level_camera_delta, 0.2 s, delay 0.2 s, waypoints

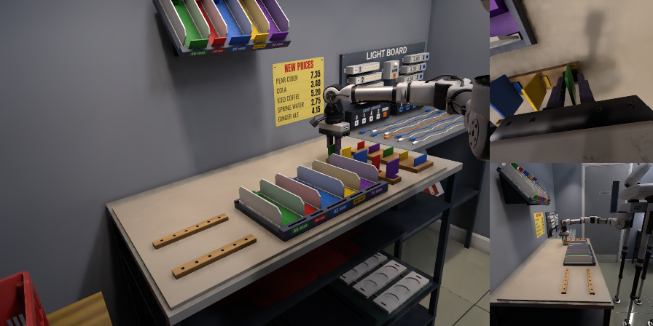R 304 433 1169, 1 100 -1, -54 1 84, 24. Base. Camera 484, -3 36 93, 100 9 0

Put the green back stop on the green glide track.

R500500500500500501476 B500499500
